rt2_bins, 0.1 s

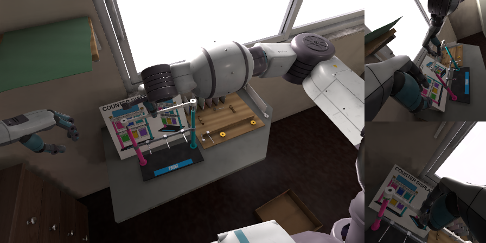R 632 318 352, 5 0 -100, 98 20 5, 1, tips 22 46 153, 30 67 155, 6 67 155. L 508 584 418, 15 -14 -98, -69 70 -21, 24, tips 21 -35 153, 30 -80 155, 6 -80 155. Base. Camera 132 279 865, 63 -9 -77, -21 -98 -5

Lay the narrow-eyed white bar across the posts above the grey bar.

0 128 128 127 128 128 128 255 128 128 128 128 128 128 128 128 128 128 128 128 128 128 128 202 128 128 128 128 128 128 128 128 128 128 128 128
